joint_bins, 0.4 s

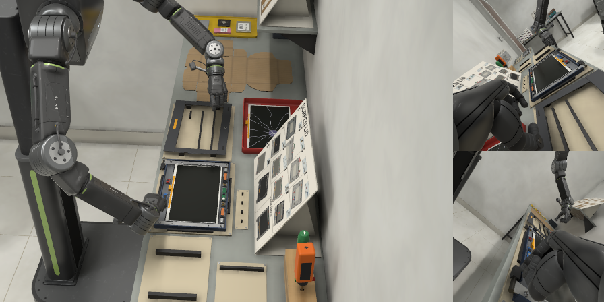R joints 2 52 -41 69 -52 61 56, 307 -292 35, 2 33 -94, 6 94 33, 0, tips 18 37 68, 15 40 105, 5 36 62, -8 34 56, -19 32 50. L joints 42 44 -76 75 124 -41 -87, 463 145 110, 0 -26 -97, -18 95 -25, 17, tips 14 -19 90, 14 -61 92, 6 -36 63, -8 -34 55, -18 -33 50. Torso joints 925. Base. Camera 558 -1561 1340, -2 77 -64, 100 4 2

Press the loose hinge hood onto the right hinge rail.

132 124 126 120 126 133 123 0 128 128 128 128 128 128 128 128 128 128 128 128 128 128 128 128 128 128 128 128 128 128 56 128 128 128 128 128 128 128 128 128 128 128 128 128 128 128 128 128 128 128
